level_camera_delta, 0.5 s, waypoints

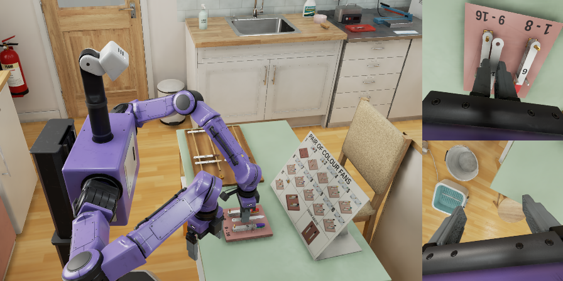R -8 859 739, 0 100 0, 66 0 75, 94. L 135 1044 1027, 0 100 0, -17 0 99, 13. Base. Camera 1910, 1 56 83, 100 -1 0

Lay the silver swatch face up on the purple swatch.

R500500500 L503509485500499500487 B500500500
